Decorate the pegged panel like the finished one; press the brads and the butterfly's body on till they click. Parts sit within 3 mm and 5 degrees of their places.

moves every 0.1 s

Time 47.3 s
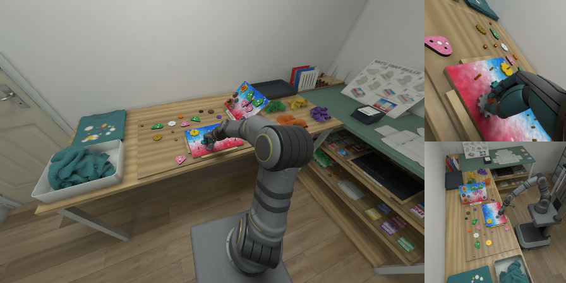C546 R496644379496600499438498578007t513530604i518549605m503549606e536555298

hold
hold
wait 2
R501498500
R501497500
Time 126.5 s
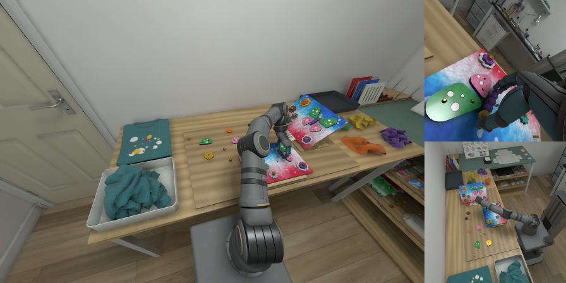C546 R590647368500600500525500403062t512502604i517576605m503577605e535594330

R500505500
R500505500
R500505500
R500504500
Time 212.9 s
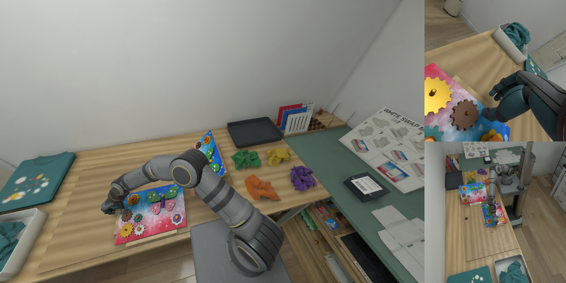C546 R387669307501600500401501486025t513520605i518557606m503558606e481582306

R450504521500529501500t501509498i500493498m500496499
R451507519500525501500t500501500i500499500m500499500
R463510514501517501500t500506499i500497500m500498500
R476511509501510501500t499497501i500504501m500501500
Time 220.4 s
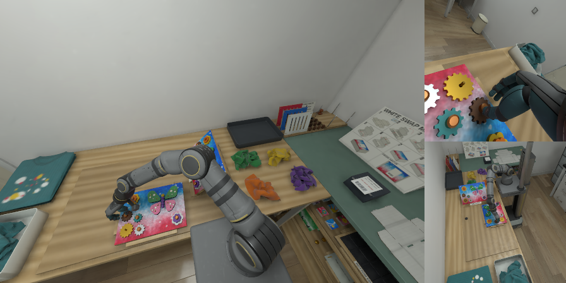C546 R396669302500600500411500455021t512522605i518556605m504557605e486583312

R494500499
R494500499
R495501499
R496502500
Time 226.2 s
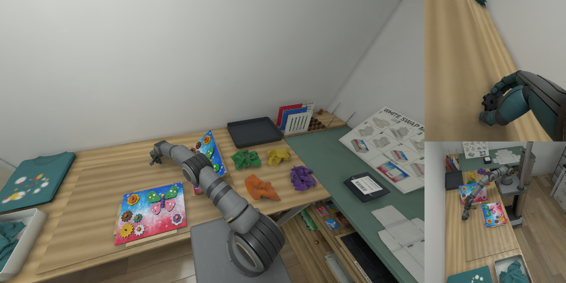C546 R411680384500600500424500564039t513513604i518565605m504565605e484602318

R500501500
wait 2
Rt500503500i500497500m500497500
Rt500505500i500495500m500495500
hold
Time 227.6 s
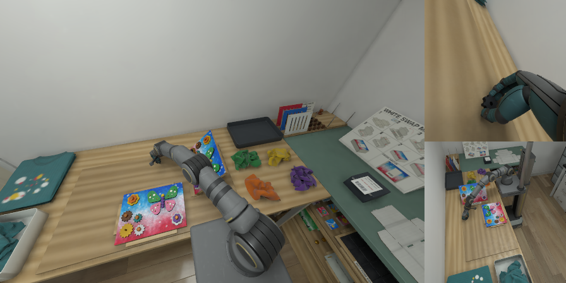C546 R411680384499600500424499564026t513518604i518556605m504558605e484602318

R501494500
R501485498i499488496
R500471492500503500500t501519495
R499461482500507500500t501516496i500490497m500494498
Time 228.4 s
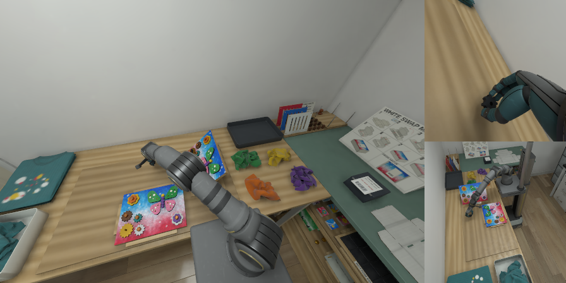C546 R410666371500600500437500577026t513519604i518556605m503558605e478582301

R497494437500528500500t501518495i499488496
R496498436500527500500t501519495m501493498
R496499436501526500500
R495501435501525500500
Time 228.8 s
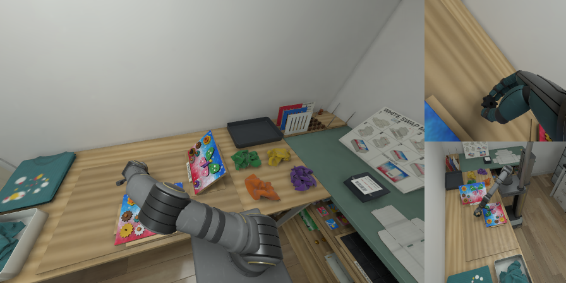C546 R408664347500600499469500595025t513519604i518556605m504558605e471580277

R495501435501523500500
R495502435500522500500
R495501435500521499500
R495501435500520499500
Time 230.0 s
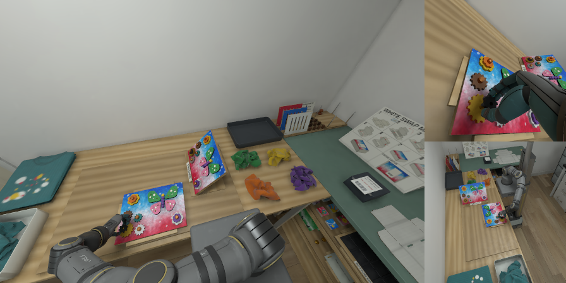C546 R406667290499600500528500596026t513518604i518556605m504558605e473592246

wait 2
R501499501
hold
R500501502500500499500
R499504503500499499500t502515496i499491498m500494498
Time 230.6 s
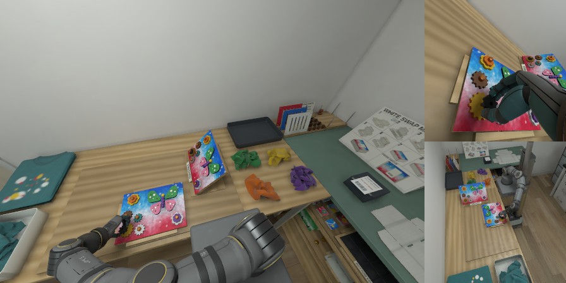C546 R406667289500600500528500596026t512518604i518556605m503558605e473593246

R499506504500499498500t502516496
R499506504
R500506503t501516496i499490497
R500506502t501517496m501493498
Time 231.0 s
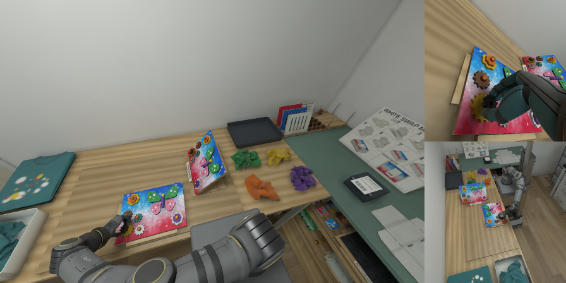C546 R405670290502600500527500596025t513519604i518556606m503558605e472595247

R500505501
R500506501
R501506501
R501506501t501513497i500492498m500494498
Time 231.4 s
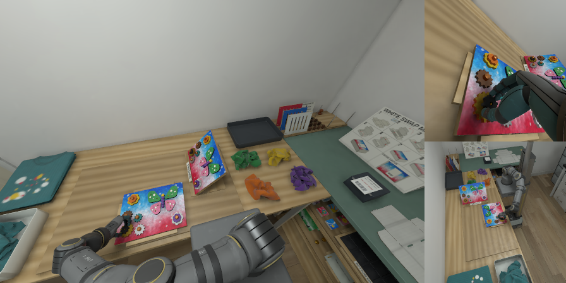C546 R405672290502600500527500596025t513519604i517556605m504558605e471596247

R501504501
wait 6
R501499502
hold
hold
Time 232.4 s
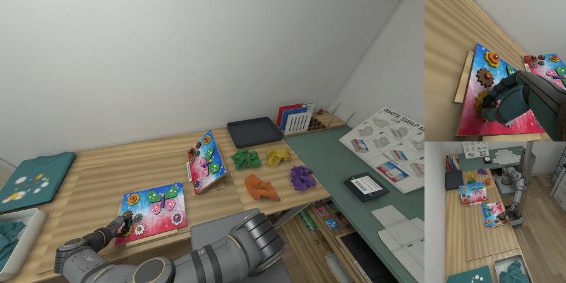C546 R405673291502600500527500596026t513518604i518556605m503558605e471597247

hold
R501500501500499500500t500512497i500493498m500495498
Rt500505499i500497499m500498499
Rt500499500i500501500m500501500
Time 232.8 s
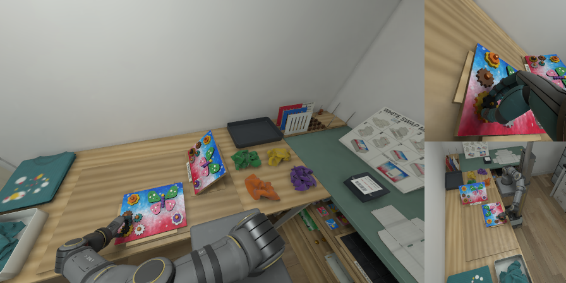C546 R405673291502600500526500597027t513518604i518557605m503558605e471597247

R500499501
R500497501t500499500i500502500m500502500
R501493501t500498500i500502500m500503500
R501487501t500497500i500504500m500504500
R501482500i500504500
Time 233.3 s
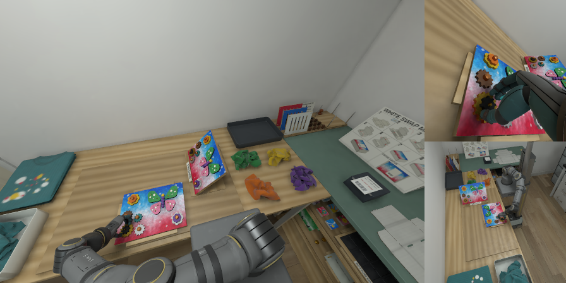C546 R405671291502600500526500597033t513515604i518560606m503561605e471595247

R501485500t501500500i500504500
Rt500501500i500502500
hold
hold
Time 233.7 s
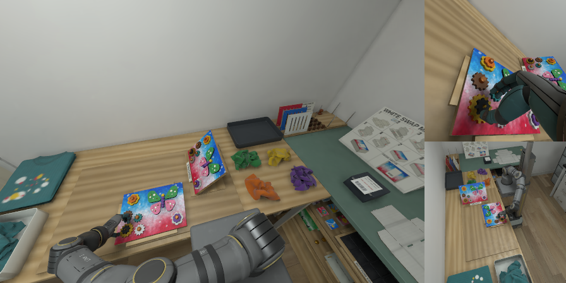C546 R405668290502600500526499597035t513515604i518563606m503563605e472593247

R503493504t500503500i500496500m500497500
R507486509t500505500i500494500m500495500
R515475520t500505500i500494500m500495500
R522469531500500501500t500505500m500496500
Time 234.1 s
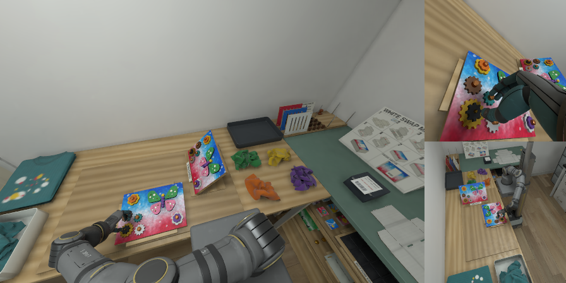C546 R407664293502600500526500597027t513519604i518558606m503559605e474590247

R529465542i500497499m500499499
R532465548t500509498i499494498m500497499
R533466553t500501500i500499500m500499500
R532469555i500502501
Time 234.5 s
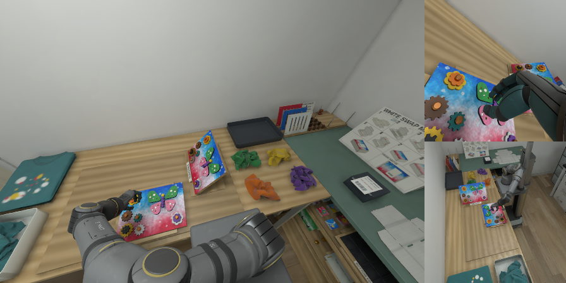C546 R418650311500600500526500597018t513524604i518554605m503556605e479577249

R532471557500501500500
R531472557
R532474558
R532476558500500500500e507485521
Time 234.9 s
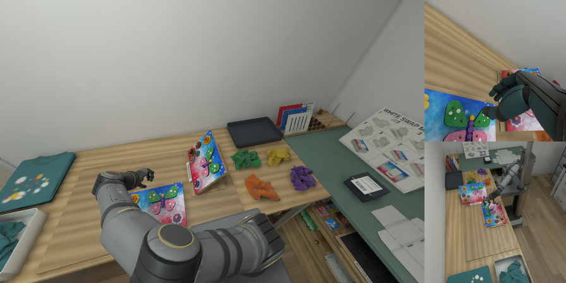C546 R429641330500600500527500596021t513522604i518556606m503556605e482569257

R534478558
R535479557
R537480557
R539481556
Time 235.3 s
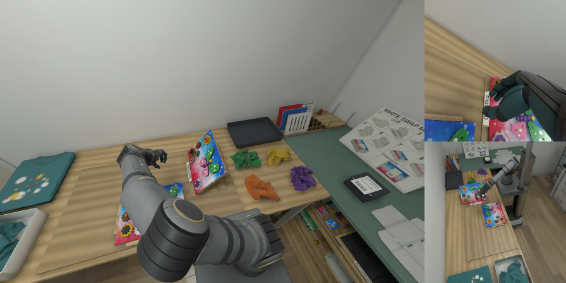C546 R439635347500600499527501596021t513522604i518556606m503556605e485565265

R542482555
R544483553
R546484551
R547486550
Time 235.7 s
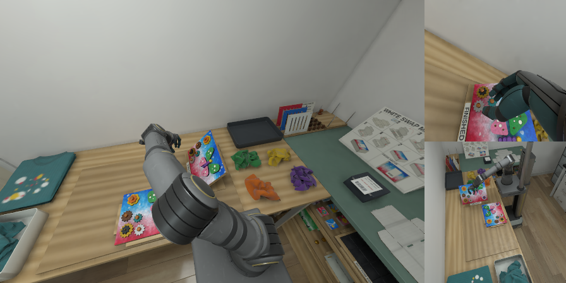C546 R456628368500600499527501596021t513522604i518556606m503556605e488561275

R549487549
R550488548
R552489547
R553491546
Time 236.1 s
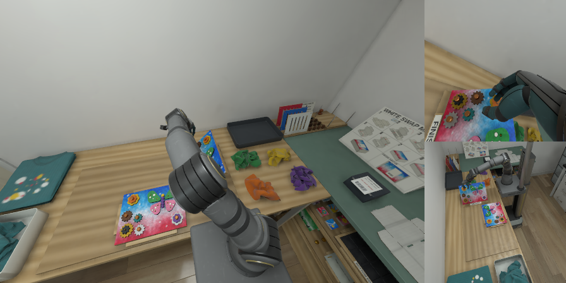C546 R471625383500600499527501596021t513522604i518556606m503556605e490559284

R555492544
R556495542500498500500
R558499539500494500500
R560504536501489501500
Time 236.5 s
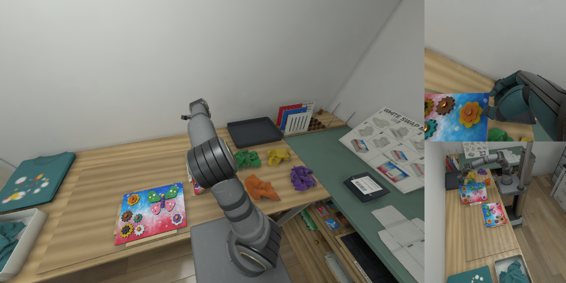C546 R490623397500600499523501597021t513522604i518556606m503556605e497559295

R561512530500482501500
R560521524500476501500
R554533518500469500500
R545544513501464500500
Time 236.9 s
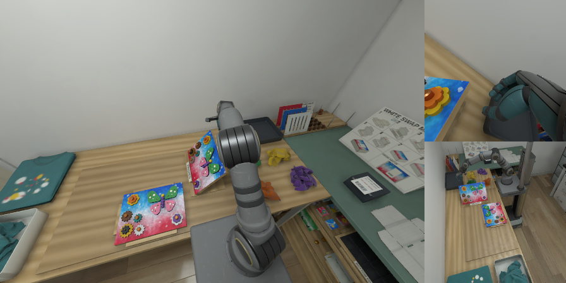C546 R509632405500600498493502600021t513522604i518556606m503556605e511559305

R530553509501461500500
R515559508501460501500
R498561509501459501500e538536539
R486562511501459501500
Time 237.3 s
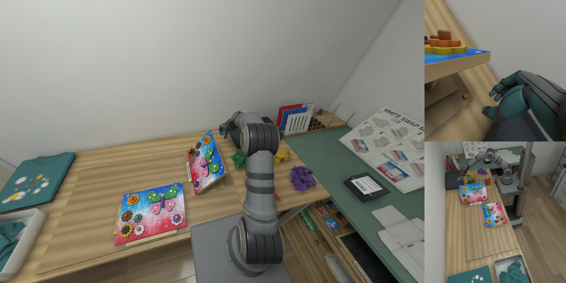C546 R513652408501600499448501585021t513522604i518556606m503556605e527566317

R477560513501461501500
R474556514501465501500
R479545511500474501500
R487534507500483500500
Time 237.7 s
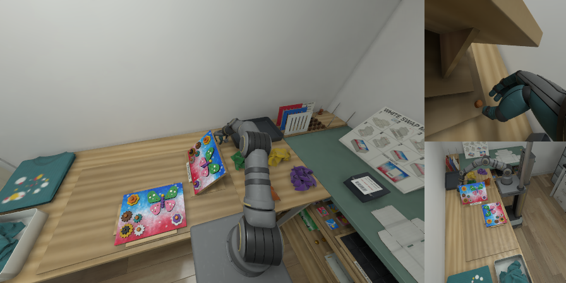C546 R506670413500600499420500559021t513522604i518556606m503556605e532585330

R493519503
hold
R500502500501499500500
hold
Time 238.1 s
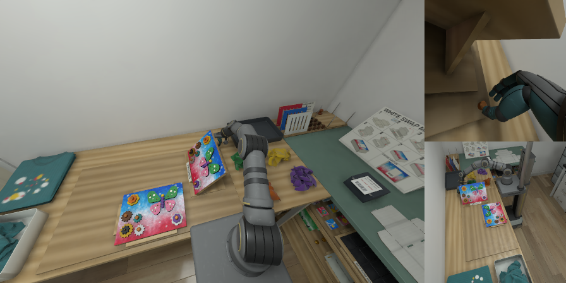C546 R505674413500600500417500555021t513522604i518556606m503556605e532591332

hold
R500499500
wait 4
R500499499
hold
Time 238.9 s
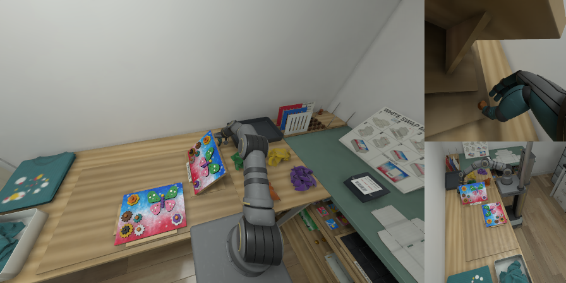C546 R504674413500600500417500555021t513522604i518556606m503556605e532591332

hold
R500500500
hold
R500502500
R499505500
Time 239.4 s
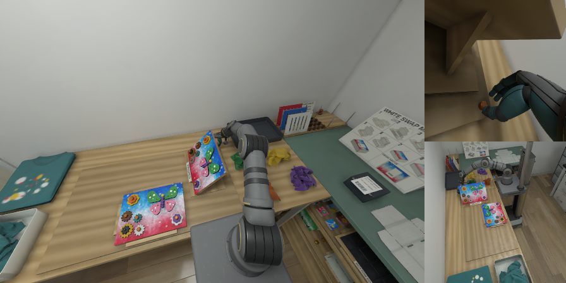C546 R504674413500600500417500555021t513522604i518556606m503556605e532591332

R499509500
R499512500
R500512500
R500511499
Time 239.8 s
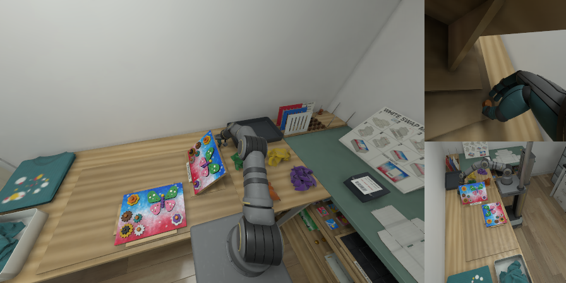C546 R504678413500600500417500555021t513522604i518556606m503556605e532593332

R500508500
R500505500
hold
hold
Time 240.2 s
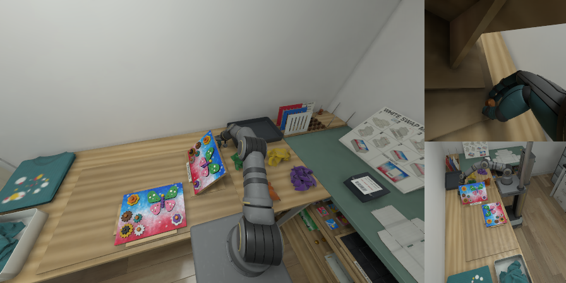C546 R504680413500600500417500555021t513522604i518556606m503556605e532595333

hold
Rt500503500i500496500m500497500
Rt500505500i500494500m500495500
Ri500494500m500495500
Rt500504500i500494500m500495500
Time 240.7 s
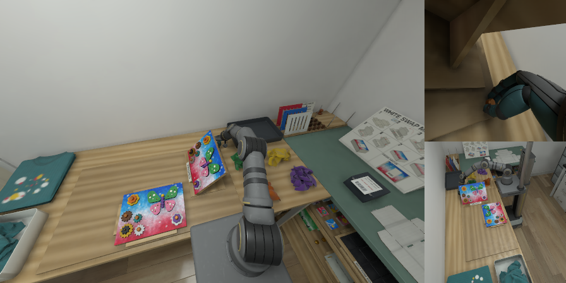C546 R504680413500600500417500555012t513526605i518551606m503552605e532595333

Rt500504500i500494500m500495500
Rt499500500i500497500m500499500
Rt500505498i500496498m500499499
Rt501511496i499494497m500498498
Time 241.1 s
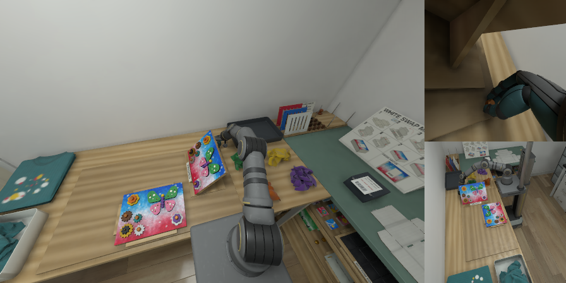C546 R504680413500600500417500555010t513527605i518548606m503550605e532595333

R501499500t501514495i499493496m500497498
R501492501t501510497i499494498
R503483503t500507498i500496499
R508468508500502500500
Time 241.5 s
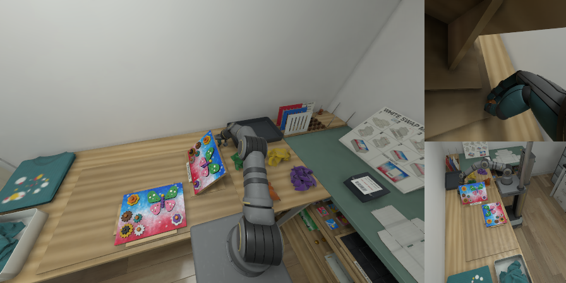C546 R505677414500600500417500555008t513528604i518547605m503551605e532594333

R514454513500505500500
R518443516500513500500t501507498
R518437516499521500500
R512433510500528500500
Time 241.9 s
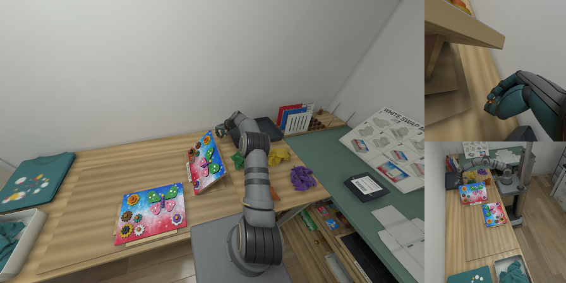C546 R510657419500600500427500569008t513528604i518547605m503551605e531586330

R505432502500532500500
R493436488500533500500
R483442475500532500500
R473452462500529500500t501509498i499495498
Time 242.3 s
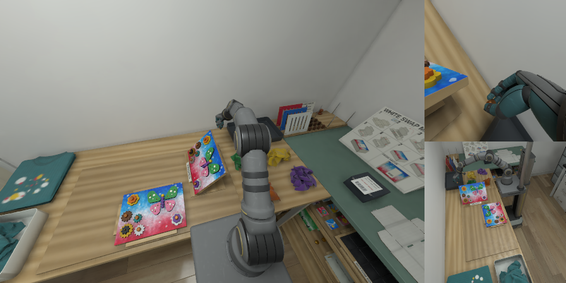C546 R507636414500600500458500591008t513528604i518547605m503551605e523569319

R467461454500524500500t501510497i499494498m501495498
R462470450500519500500
R460477447500515500500
R459483446499511500500
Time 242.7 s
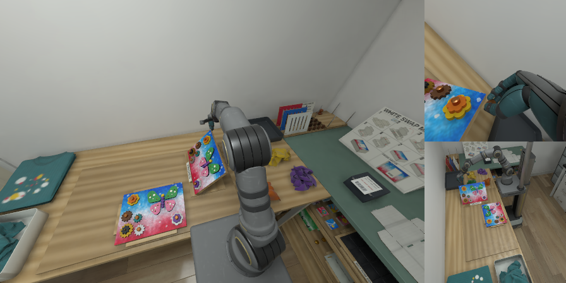C546 R494625397500600501480499598007t513529604i518547605m503551605e514555300

R458487445499508500500
R458492445
R457495445
R457499445
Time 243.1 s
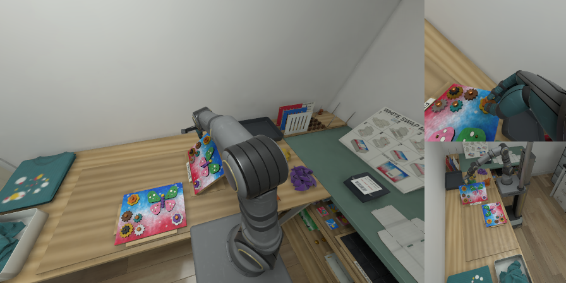C546 R482622379500600500485500599007t513529604i518547605m503551605e516549287

R457502445t500506498i500497498m500496498
R457507446
R458511447t500507498
R458516448
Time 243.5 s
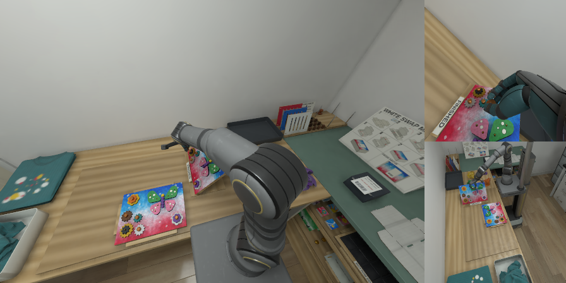C546 R467625360500600500485500599008t513528604i518547604m503550605e519547280

R457519449
R457522450
R457524451t501509497i499496499e478504491
R457525451t501510497i499495499m501495499e473506489
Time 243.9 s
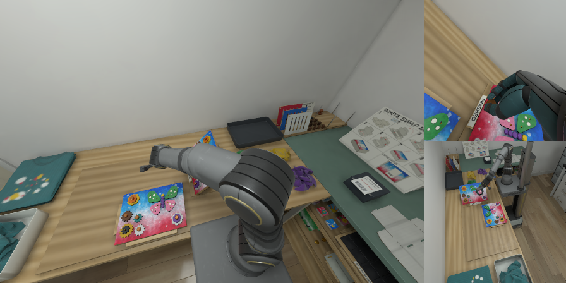C546 R452633343500600500485500599008t513528604i518547605m503550605e515548277

R458525452t501511496m501495498
R458526452t501510497i500494498
R458527452
R458527452
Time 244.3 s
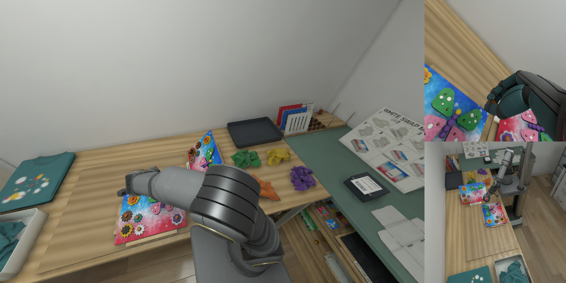C546 R437642326500600500485500599007t513529604i518546605m503551605e504551273

R458527452
R458528453
R458528453
R459528453
